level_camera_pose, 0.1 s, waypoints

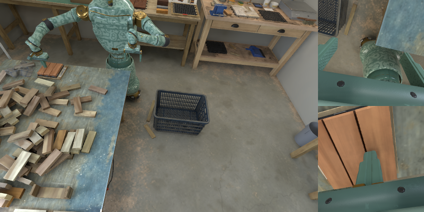R -852 992 1142, 0 100 0, -100 0 5, 0. L -128 876 1167, 0 100 0, -100 0 2, 110. Base. Camera 1788, 7 78 62, 100 -10 0
R287748536500600500400500505000 L468719542500600500400500502110 B500500500

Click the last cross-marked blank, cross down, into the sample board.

R284748536500600500400500505000 L468719542500600499400500502110
